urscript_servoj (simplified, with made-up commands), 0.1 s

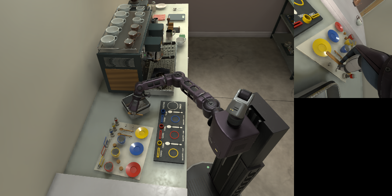R joints 77 81 -83 77 120 -60 -73, 474 -440 98, 15 -11 -98, 55 84 -1, 0, tips 13 32 105, 13 48 106, 5 37 56, -8 34 50, -18 34 45. Torso joints 694. Base. Camera 539 436 1208, -12 -66 -74, -96 27 -8
servoj([1.3516, 1.4085, -1.4414, 1.3493, 2.0884, -1.0540, -1.2822])
rq_move(255)
set_thumb([0.013, 0.032, 0.105])
set_index([0.013, 0.048, 0.106])
set_middle([0.005, 0.037, 0.056])
set_ring([-0.008, 0.034, 0.050])
set_little([-0.018, 0.034, 0.045])
set_torso([0.694])
set_base([0.000, 0.000, 0.0000])

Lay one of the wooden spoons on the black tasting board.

servoj([1.2729, 1.5745, -1.4529, 1.5323, 2.1525, -0.9818, -1.3344])
set_thumb([0.014, 0.039, 0.103])
set_index([0.014, 0.042, 0.104])
set_middle([0.005, 0.037, 0.057])
set_ring([-0.008, 0.034, 0.051])
